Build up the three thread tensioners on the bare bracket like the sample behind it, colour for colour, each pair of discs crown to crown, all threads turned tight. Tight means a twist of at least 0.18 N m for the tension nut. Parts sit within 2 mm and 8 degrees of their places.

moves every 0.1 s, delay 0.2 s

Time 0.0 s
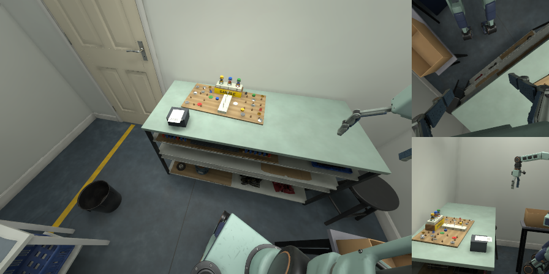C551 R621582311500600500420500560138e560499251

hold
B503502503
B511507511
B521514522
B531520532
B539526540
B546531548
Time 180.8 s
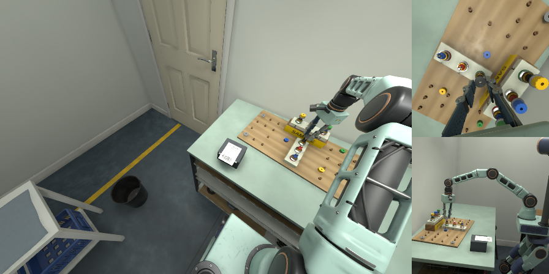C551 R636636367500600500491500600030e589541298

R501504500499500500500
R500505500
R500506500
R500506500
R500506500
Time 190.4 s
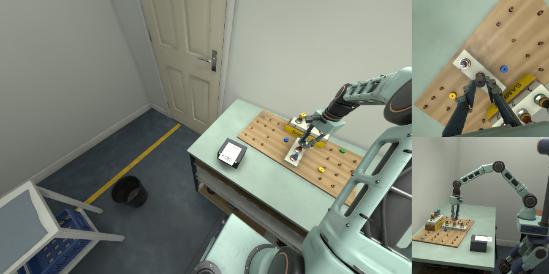C551 R625638354500600500472500596028e584527289

hold
hold
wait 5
R500501500
R500503500
R500505500
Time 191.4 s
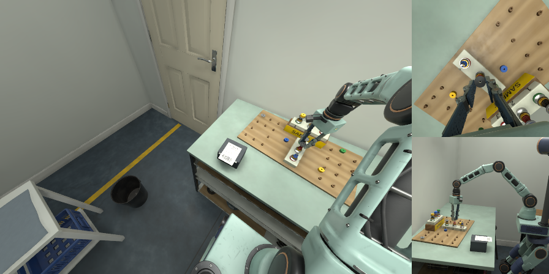C551 R625637354500600500472500596028e584527289

R501506500
R500506500
R500506500
R500506500
R500504500
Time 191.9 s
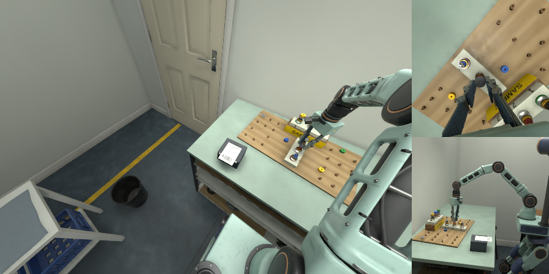C551 R625640355500600500472500596028e584528290

hold
R500500500
hold
R500500500499500499512
hold
R499500500500500500500
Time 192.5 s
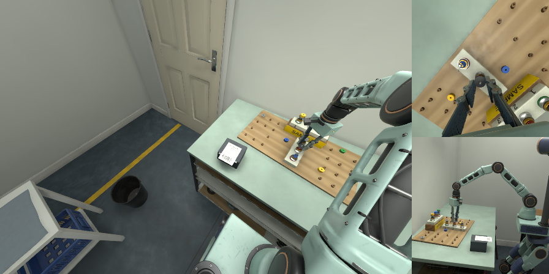C551 R625641354500600500472500596029e584529290

hold
hold
hold
R500490503
R498481508501498499500
R491480522503494497500
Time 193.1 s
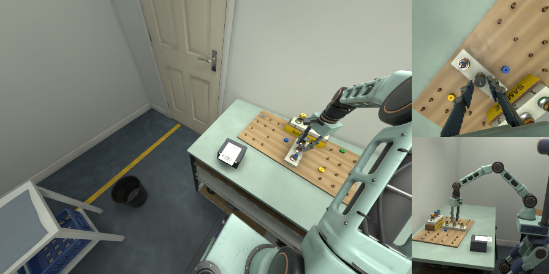C551 R625641354501600499472501596040e584529291

R486486537504490495500
R484493545504489493500
R483500546504488493500
R483504546505488493500
R483507546506488494500
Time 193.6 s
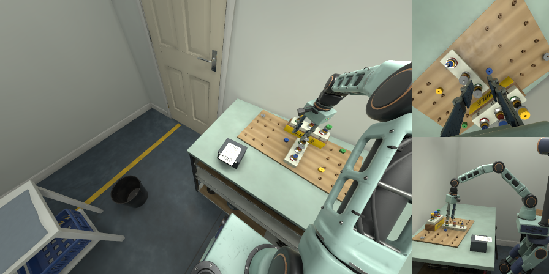C551 R620633369507600505460499592040e579529294

R483509545506488494500
R484510545505488493500
R484511545505488493500
R484512544506488494500
R484513544506488494500
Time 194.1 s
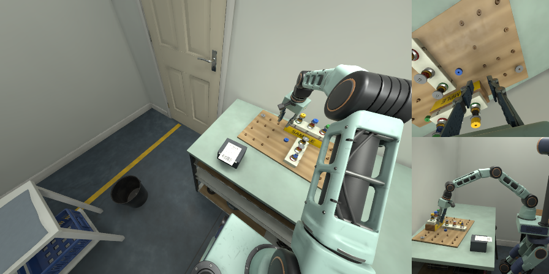C551 R610637394517597517439497579040e573539305

R484514543505488494500
R484516544506488493500
R485516542506489494500
R489515532504492495500
R492513522503494497500
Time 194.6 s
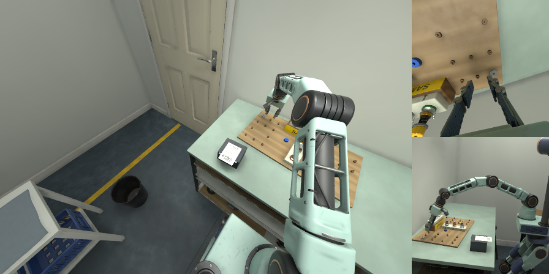C551 R601644419523593530422499563040e567555316

R497509511502497498500
R499505504
hold
hold
hold
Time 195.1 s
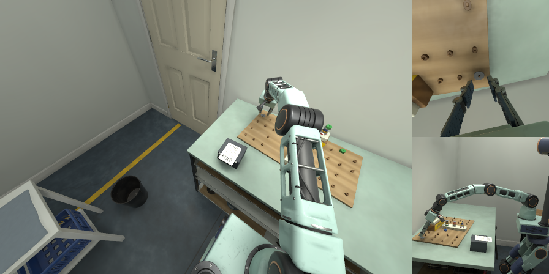C551 R597650429525590536417501556040e564568320

hold
hold
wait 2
R501505500
R501509500500500499500
R501509500
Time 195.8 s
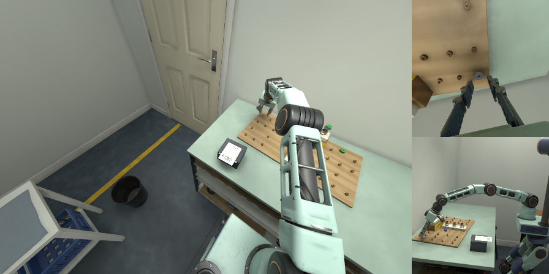C551 R597650429525590536417500556040e564567320

R499506500
R500504500
R500503500
hold
hold
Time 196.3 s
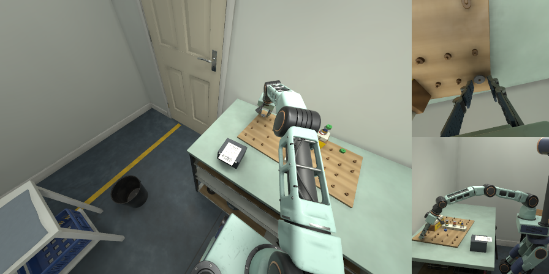C551 R597654429526590536417501556040e564569321

R500500500500500500483
hold
hold
hold
hold
hold
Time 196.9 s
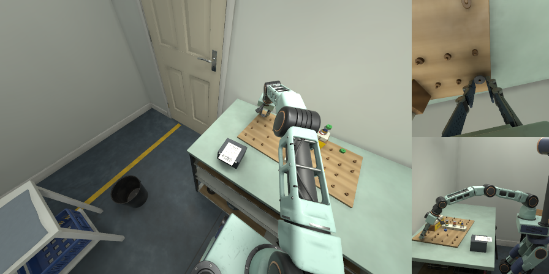C551 R597654429526590536417501556030e564570321

R501490496
R502481490
R505478474
R507482459
R508485451
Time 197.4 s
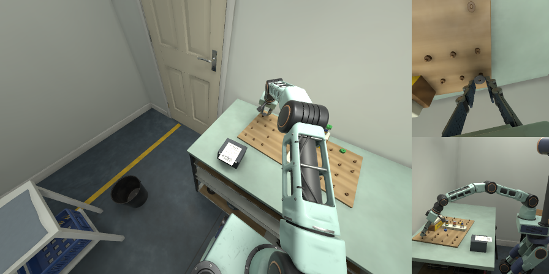C551 R598649426526589537417501556030e564563319

R509488448499500501500
R509491448
R509491448
R509491447
R510492447
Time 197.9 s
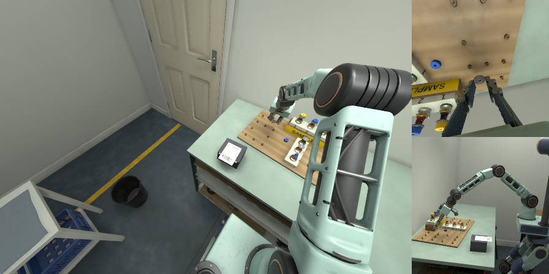C551 R603642399525589538417500555030e565534304

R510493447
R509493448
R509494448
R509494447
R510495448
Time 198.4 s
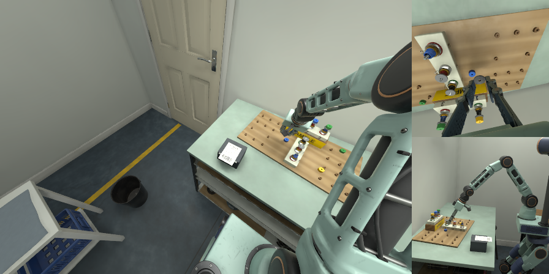C551 R608637370525589537417500555030e567517286

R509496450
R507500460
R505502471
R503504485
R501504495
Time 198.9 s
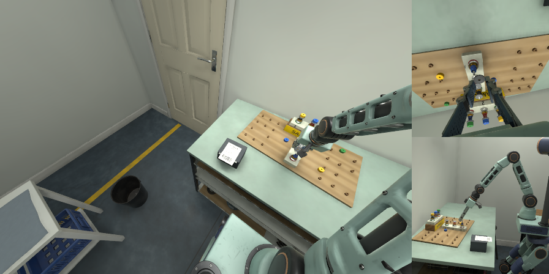C551 R613635344525590537417500555028e568507270

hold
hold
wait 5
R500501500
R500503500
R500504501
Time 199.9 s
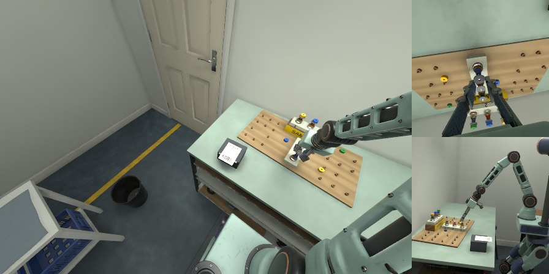C551 R614636342525590536417500556028e569507268

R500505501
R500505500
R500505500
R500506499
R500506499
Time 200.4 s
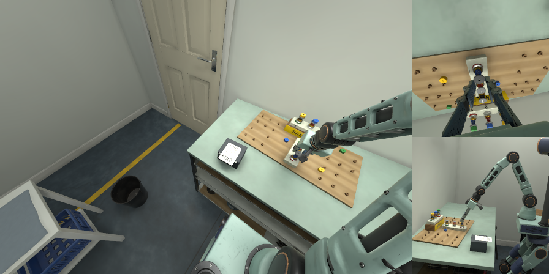C551 R614639342525590537417500555028e569508270

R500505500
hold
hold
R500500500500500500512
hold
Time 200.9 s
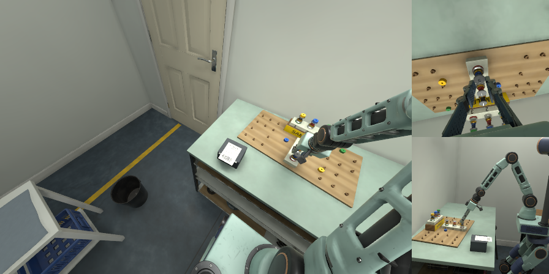C551 R614641342525590536417500556028e570509272

hold
hold
hold
hold
R501489499
R505480498498500501500
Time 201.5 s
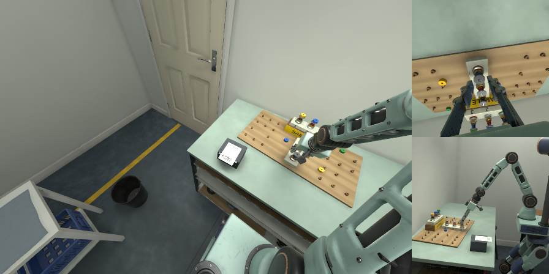C551 R614641342525590536417500556040e570509272

R520484491493501505500
R536495485489500509496
R544507482487500511500
R544517481486500511500
R541523482486499510500
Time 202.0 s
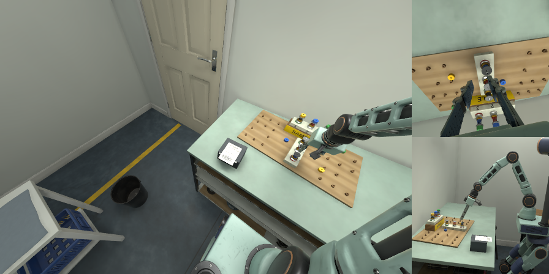C551 R622635338519594527417501556040e578509265

R540526482487500509500
R531524485490500506500
R520520490493500504500
R509512496
R503507499
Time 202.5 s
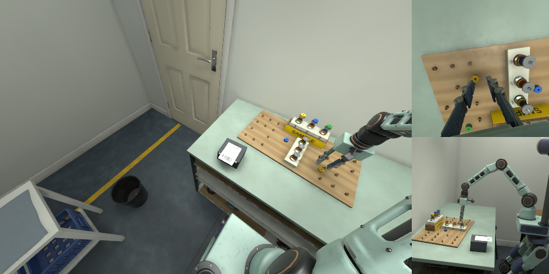C551 R644647329501600503417499556036e599526271

R500502500500500499500
hold
hold
hold
hold
